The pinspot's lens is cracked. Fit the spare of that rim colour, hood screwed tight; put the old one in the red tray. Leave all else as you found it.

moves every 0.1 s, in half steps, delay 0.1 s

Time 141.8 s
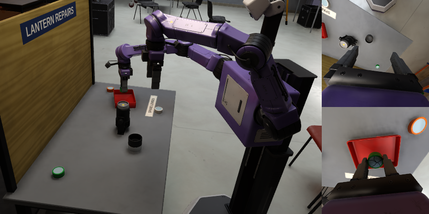C529 R461674610500600500474500596043e542611630 L500608495500600499519499402094e573559456

hold
R500510500
R500522500
R500546500e496520499
R500564500
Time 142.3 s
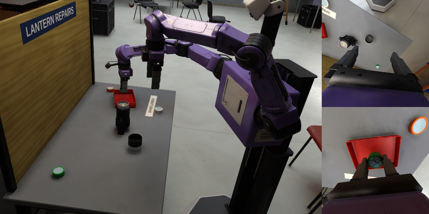C529 R461675610500600500474500596043e542612630 L500608495500600499519499402094e573559456

R502570499
R502564499
R502546499
R500532500
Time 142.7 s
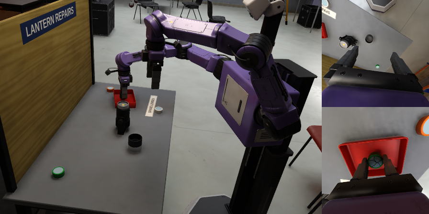C529 R461685610500600500474500596043e541615630 L499608495500600499519499402094e573559456

hold
R500508500
hold
hold
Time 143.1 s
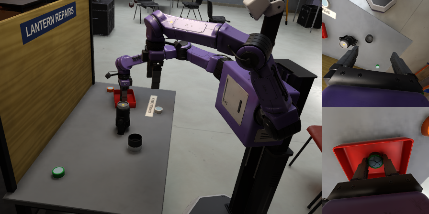C529 R461689610500600500474500596043e540616630 L500608495500600499519499402094e573559456

R502502499500500500512
hold
hold
hold
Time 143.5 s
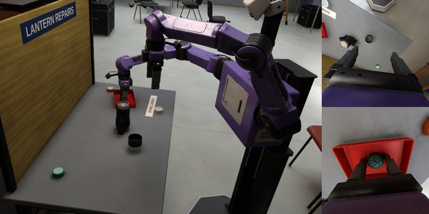C529 R461690610500600500474500596055e540616630 L499608495500600499519499402094e573559456

R500496500
R500486500
R499470498
R499440498500496500500
R498412494500492500514
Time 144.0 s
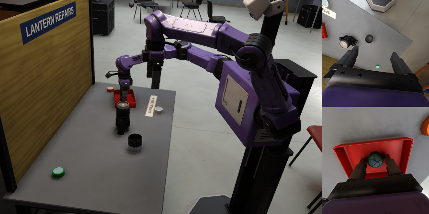C529 R461688610500600500474500596055e541616630 L499608495500600499519499402094e573559456

R497394478500488500500
R494390458500484500500
R491398428500480500500
R485412402499480498500e467468460
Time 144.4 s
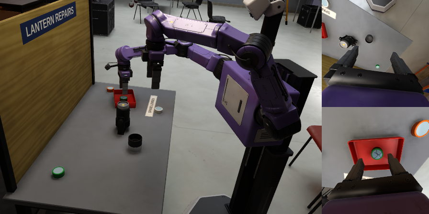C529 R460673607499600500468500595069e541611630 L500608495500600499519499402094e573559456

R483426382499480498500e457472448
R480436372499480498500e452472437
R481442368500478500500e452474433
R480444366500478500500
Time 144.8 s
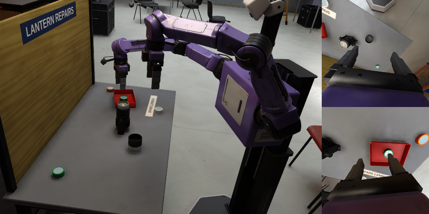C529 R457660591500600500458500591069e535606623 L500608495500600499519499402094e573559456

R481450363500478500500
R481458362500480500500
R480468360500482500500
R478478360500486500500
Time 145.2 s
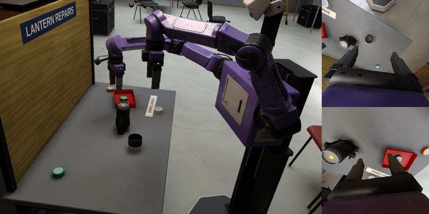C529 R454653572500600500449500586069e527602610 L500608495500600499519499402094e573559456

R480486364
R481494374
R486496400e480506414
R491498428
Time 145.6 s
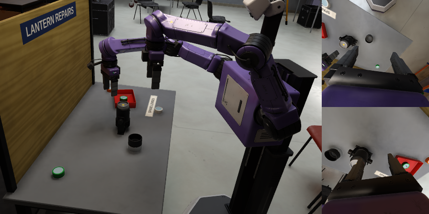C529 R450649548501600500443500582069e521600592 L500608495500600499519499402094e573559456

R494498460
hold
R498500494
hold
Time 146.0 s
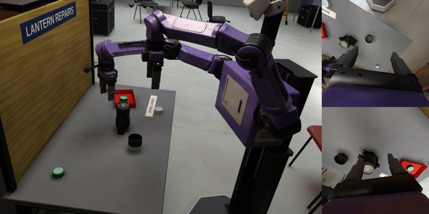C529 R449649539501600500443500582069e519601584 L500608495500600499519499402094e573559456

hold
hold
B501500501
B507500509
B517500523
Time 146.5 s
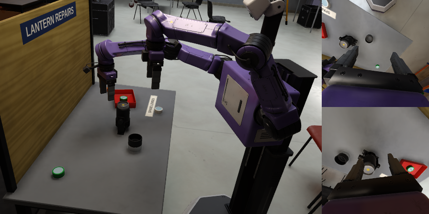C529 R449649539500600500442500582069e519601584 L500608495500600499519499402094e573559456

R496502495 B530501541
L491504490 B540502555
R493506490502498499500 B548503565
R498502492 L497502490 B552503569
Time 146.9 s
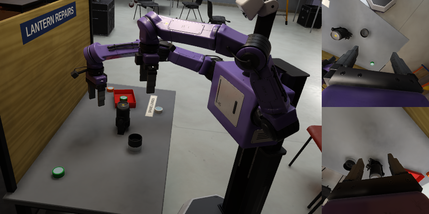C529 R437649518500600499434501575069e502601570 L492608481500600499530499405094e570558449

B553503569
B550503566
B543503558
B534502546
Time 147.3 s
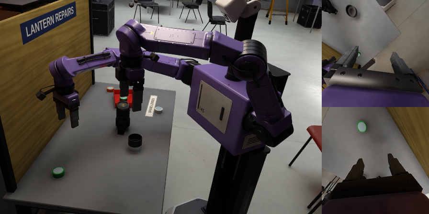C529 R420649475500600500420500560069e473601539 L481608449500600499548499412094e564558433

L506498505 B523501529
R505496509 L505496509 B511501513
R502496512498502501500 L503496511
hold
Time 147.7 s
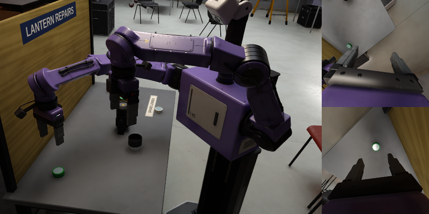C529 R415650452500600501414500552069e462601522 L478608432500600500557500418094e562558426

hold
hold
hold
hold
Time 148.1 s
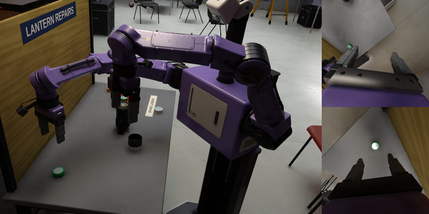C529 R415649454500600500415500553069e462601523 L479608434500600499556499417094e562558426

hold
R501512502
R500528500
R500562500
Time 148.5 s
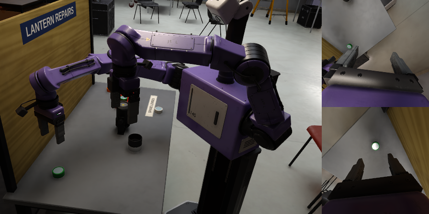C529 R415649454500600500415500553069e461601523 L479608434500600499557499418094e562558426

R501590502
R501616504
R499626504
R501618502e491552505
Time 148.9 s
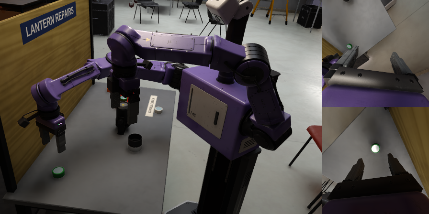C529 R415661454500600500415500553069e460605524 L479608433500600499557499418094e562559426

R501600502e492550502
R502572499
R501550502
R501530502
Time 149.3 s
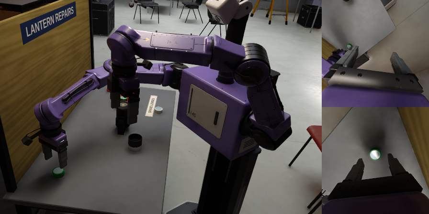C529 R415678454500600500415500553069e459613525 L479608433500600499557499418094e562558426

R501518502
hold
hold
hold
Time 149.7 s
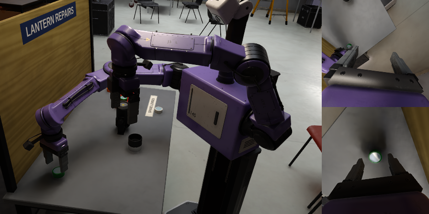C529 R415682454500600500415500552069e459615525 L479608433500600499557499418094e562559426

hold
R500508500
R500516500
R500530500
R501538502
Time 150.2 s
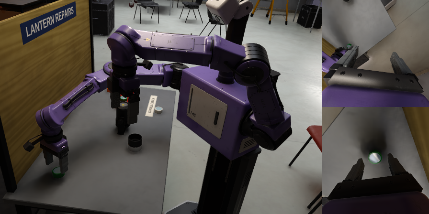C529 R415684454500600500415500553069e459615525 L479608433500600499557499418094e562559426

R501538502
R500530500
R502520499
hold
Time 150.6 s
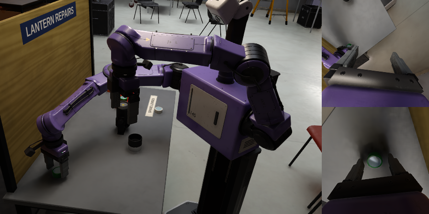C529 R415690454500600500415500552069e459618524 L479608433500600499557499418094e562559426

hold
R500500500500500500470
hold
hold
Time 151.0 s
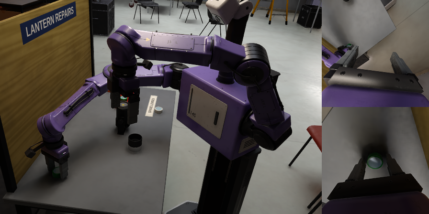C529 R415690454500600500415500552046e459618524 L479608433500600499557499418094e562559426

hold
hold
R500498500498500501493
R500498500498500501504
hold
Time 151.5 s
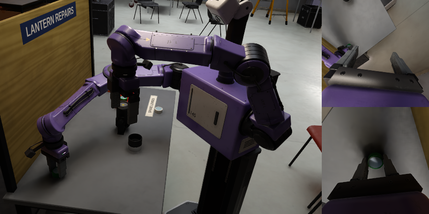C529 R415690454500600500415500552043e459618524 L479608433500600499557499418094e562559426

hold
hold
hold
R500488500
R500472500502498499500
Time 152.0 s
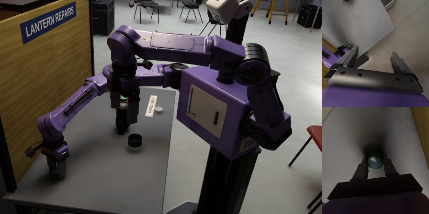C529 R415690454500600499415500552043e459618524 L479608433500600499557499418094e562559426

R505442503500488500500
R509414503500478500500
R522388510500468500500e497448532
R534376515500464500500e498444540
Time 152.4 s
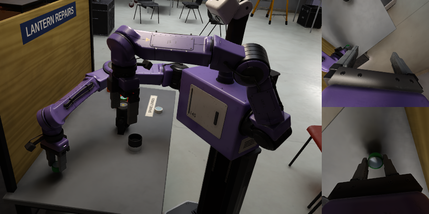C529 R416681455500600499411500546043e458614526 L479608433500600499557499418094e562559426

R548372521502462499500e501442550
R558374526502464499500e502444554
R565384528502474499500
R565396528
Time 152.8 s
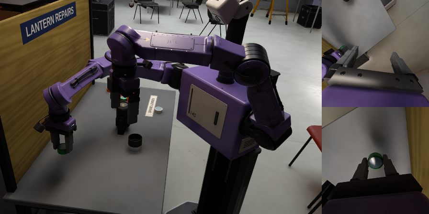C529 R423661458500600499404500528043e458605533 L479608433500600499557499418094e562559426

R553420524
R539444517
R522468512
hold
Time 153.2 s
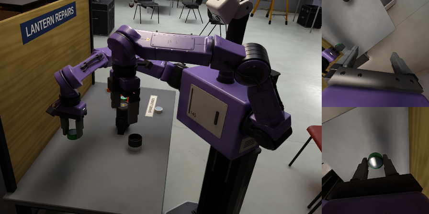C529 R431649461499600500403500524043e459598540 L479608433500600499557499418094e562558426

hold
hold
hold
B497500496
B489500485
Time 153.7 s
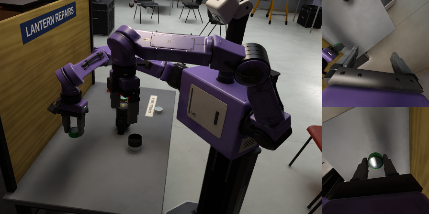C529 R432648462500600500403500524043e460597541 L479608433500600499557499418094e562558426

B478501470
B466501459
R505494511 L506494513 B457501453
B451501445
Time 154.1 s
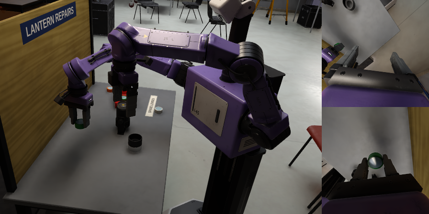C529 R435649481500600500406500534043e472597557 L478608448501600499548499412094e562558433

B450502438
B451502437
B455501443
B462500453
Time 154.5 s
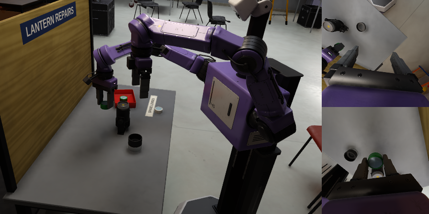C529 R453648520500600500414500551043e503597587 L490608479500600499530499405094e567558447

B472500464
B484499478
L494504494
R492504494
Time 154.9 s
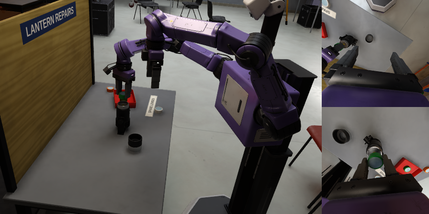C529 R468647540499600500421500561043e524597601 L500607496499600499519499402094e572558455

L494504494
R499500498
hold
hold
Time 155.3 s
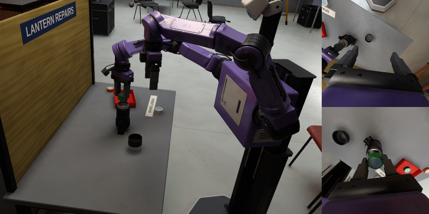C529 R466648539500600500420500561043e524597600 L498608494500600499519499402094e572558455

hold
hold
hold
hold
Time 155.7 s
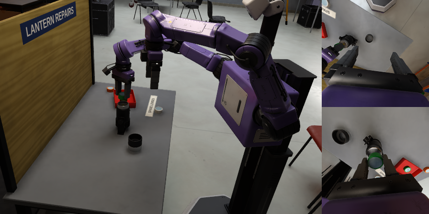C529 R467648540500600500421500561043e524597601 L498608495500600499519499402094e572558455

hold
R503506495 B500500500
R502516493
R501524491
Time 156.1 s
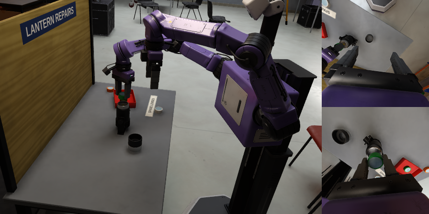C529 R467648540500600500421500561043e524597601 L499608495500600499519499402094e572558455

R502526493
R501522498
R502516499
R502512499
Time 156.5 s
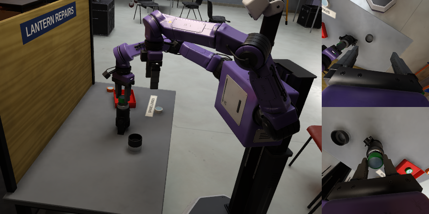C529 R467652538500600500421500561043e523598601 L498608495500600499519499402094e572558455

hold
R500504500
hold
hold
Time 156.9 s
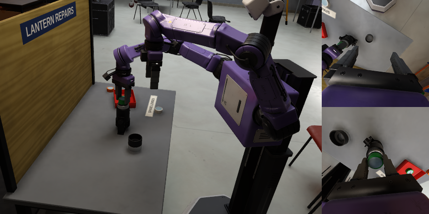C529 R467654538500600500421500561043e523599601 L498608495500600499519499402094e572558455

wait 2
R499502498
R499506498
R499510498
R500512500
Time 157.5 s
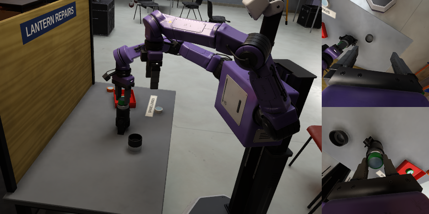C529 R467654538500600500421500561043e523599601 L498608495500600499519499402094e572558455

R500512500
R500512500
hold
hold
